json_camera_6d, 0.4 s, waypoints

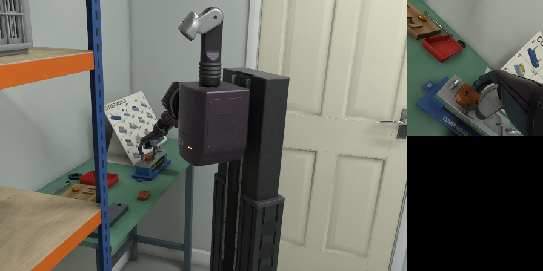R -239 85 1659, -3 96 29, -96 -11 26, 33, tips 13 15 104, 20 61 105, 6 61 105, -9 36 47, -18 35 42. Base. Camera 663, 4 -95 -30
{"arm": {"position": [-0.239, 0.085, 1.659], "rotation": [-0.277, 0.272, -0.922, -0.960, -0.110, 0.256], "gripper": 0.033, "thumb": [0.013, 0.015, 0.104], "index": [0.020, 0.061, 0.105], "middle": [0.006, 0.061, 0.105], "ring": [-0.009, 0.036, 0.047], "little": [-0.018, 0.035, 0.042]}, "base": [0.000, 0.000, 0.000]}

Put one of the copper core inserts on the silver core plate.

{"arm": {"position": [-0.239, 0.087, 1.659], "rotation": [-0.277, 0.272, -0.922, -0.960, -0.110, 0.256], "gripper": 0.043, "thumb": [0.013, 0.009, 0.105], "index": [0.020, 0.067, 0.105], "middle": [0.005, 0.067, 0.105], "ring": [-0.009, 0.036, 0.046], "little": [-0.018, 0.035, 0.042]}, "base": [0.000, 0.000, 0.000]}
